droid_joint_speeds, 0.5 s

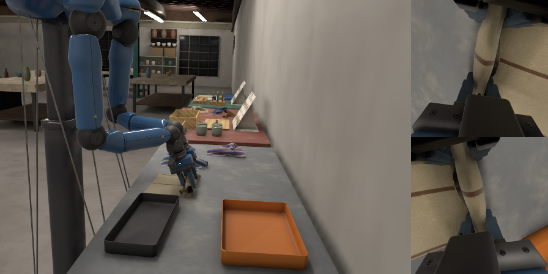R joints -42 -6 97 -14 -75 -46, 396 -5 827, 35 0 -93, 93 0 35, 27. L joints -25 -15 105 -9 -71 -64, 396 107 826, 36 0 -93, -93 0 -36, 26. Torso joints 768. Base. Camera 517 -1359 1342, -4 97 -22, 100 5 4

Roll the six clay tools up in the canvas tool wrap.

[-0.15, -0.11, -0.06, -0.51, 0.44, 0.38, 0.74, -0.12, -0.14, -0.05, -0.40, 0.60, 0.35, 0.76, 0.000, 0.000, 0.000, 0.000]
